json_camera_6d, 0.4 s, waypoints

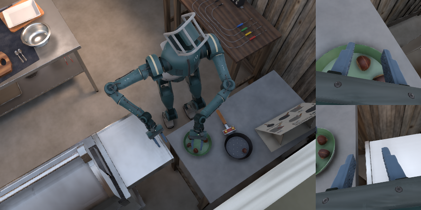R 29 254 1898, 52 83 23, -81 56 -19, 46. L 259 287 1905, -5 95 31, -99 -9 9, 47. Base. Camera 2849, -6 -41 -91
{"right": {"position": [0.029, 0.254, 1.898], "rotation": [0.288, 0.084, -0.954, -0.807, 0.558, -0.194], "gripper": 0.046}, "left": {"position": [0.259, 0.287, 1.905], "rotation": [-0.115, 0.302, -0.946, -0.992, -0.087, 0.093], "gripper": 0.047}, "base": [0.000, 0.000, 0.000]}

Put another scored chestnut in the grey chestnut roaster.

{"right": {"position": [0.029, 0.254, 1.898], "rotation": [0.288, 0.085, -0.954, -0.807, 0.558, -0.194], "gripper": 0.046}, "left": {"position": [0.263, 0.312, 1.959], "rotation": [-0.114, 0.302, -0.947, -0.992, -0.086, 0.092], "gripper": 0.039}, "base": [0.000, 0.000, 0.000]}
